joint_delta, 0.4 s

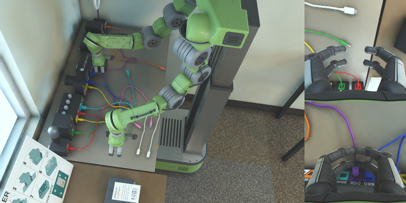R joints -20 29 0 72 123 141 54, 517 -52 26, -13 -9 -99, -1 100 -9, 0, tips 18 -6 132, 18 6 132, -18 7 131, -18 -8 131. L joints 43 -22 53 80 124 144 -9, 341 439 73, 1 0 -100, -1 100 0, 40, tips 18 28 131, 18 -28 131, -18 -28 130, -18 28 130. Torso joints 706. Base. Camera 206 1019 1337, 0 -57 -82, -99 -11 8

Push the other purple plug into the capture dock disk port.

R504532489466520471517500t500524478i500466467m500468471r500532470 L498504498497500500502499t500500500i500500500m500499500r500500500 B500500500
